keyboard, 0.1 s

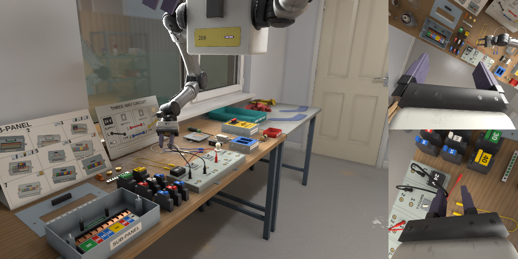R -125 401 1085, -7 72 -69, -99 0 10, 32. L -93 -111 776, -42 89 15, 32 0 95, 94. Base. Camera 1336, 0 29 96, 100 0 0

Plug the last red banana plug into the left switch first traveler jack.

R> a5 f7 s6 k2 e3
